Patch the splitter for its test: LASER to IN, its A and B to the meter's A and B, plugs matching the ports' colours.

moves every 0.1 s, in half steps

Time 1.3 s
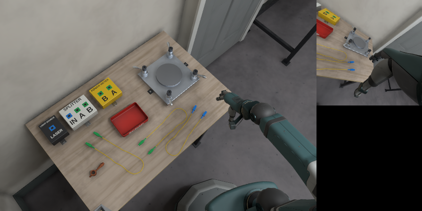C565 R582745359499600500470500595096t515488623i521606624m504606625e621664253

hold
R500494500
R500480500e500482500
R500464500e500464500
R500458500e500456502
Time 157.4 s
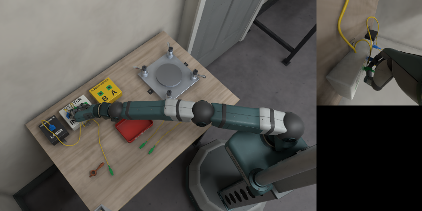C565 R420788379441546566424493436000t515536606i518556610m506545563e556737352

R500502500t503504498i501496494m500498507
Rt502495502i499507498m500499507
R502500500t502493502i499508498m500499505
Rt502493502i499508499m500500502
R500496500t501497500i499507501m500500502
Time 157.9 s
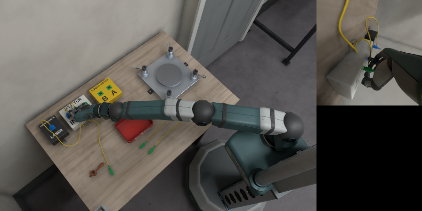C565 R420787379441546566424493436008t518529607i518561606m506544570e556735352

R500490500504498498500t500500499i499507501m500500502
R500482500508496496500i499506502m500500502
R502478500510496496500i499505502m500500502
R502480502508496496500i500500501m500500502
R502488502506498498500i501497500
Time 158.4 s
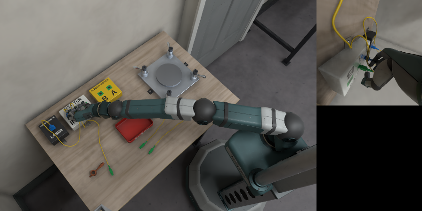C565 R421783378440544567425500433011t518530606i517567608m506543573e556731351

R500494502
hold
Ri500499500
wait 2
R498500498
R496498498t500504500i500495500
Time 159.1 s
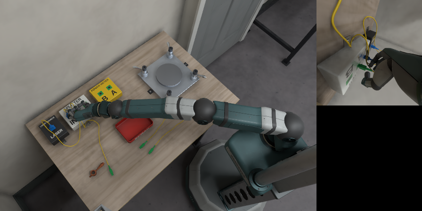C565 R420783379440543567425500433009t518530606i518564608m506543574e556731352

hold
R500502500t500504500i500495500
Ri501495500
Rt500502500i501495500
Rt500502500i501495500
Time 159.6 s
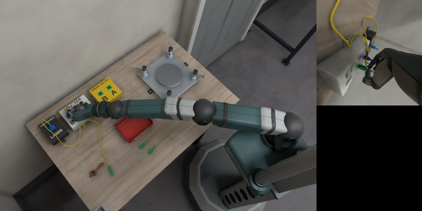C565 R420783378440543567426500433001t518535607i519557608m506543574e556732351

Rt500502500i500495500
Rt500503500i500495500
Rt500503500i501495499
Rt500500499i500498499
Rt501504498i501495497m500500499
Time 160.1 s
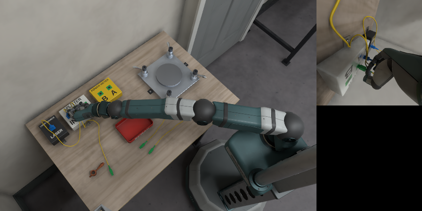C565 R420783378440543567426500433000t517537607i519552609m507543574e556732351

Rt501507496i501493495m500500497
Rt501508496i502492495
Rm500500497
R500502500t500505497i501494497m500500497
Rt500504498i501496498m500500497
R500504500m500500497
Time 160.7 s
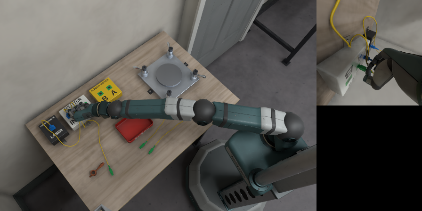C565 R420783378440543567426500433000t517537606i519552608m507544569e556733351

R500504502m500500497
R502506504i501495497m500500497
R502508504t501505497m500500497
R502512502t501506497i501494496m500501498
R502514502t501507497i501493496m500501498
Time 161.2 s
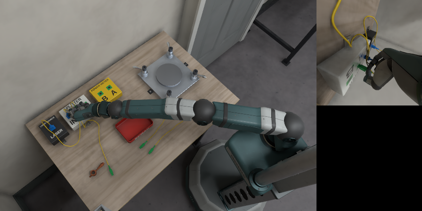C565 R420783379440543567425500433000t517537606i519552608m507544564e556733352

R502518502t502507496i502492495
R502522502t502508496
R502526500
R502528500
R502532502
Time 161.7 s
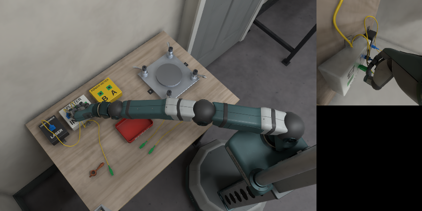C565 R420784379440542567425499433000t516537606i519552608m507545563e556734352

hold
hold
R502516502
R502508502
R502500502
